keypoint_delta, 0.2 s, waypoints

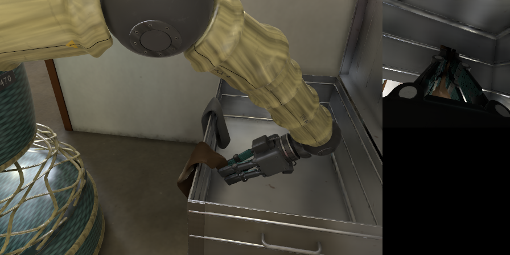R 91 511 556, -79 60 15, -19 -1 -98, 9. Camera 858, -1 56 83, 100 1 0

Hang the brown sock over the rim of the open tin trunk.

R497530500495496497497496506
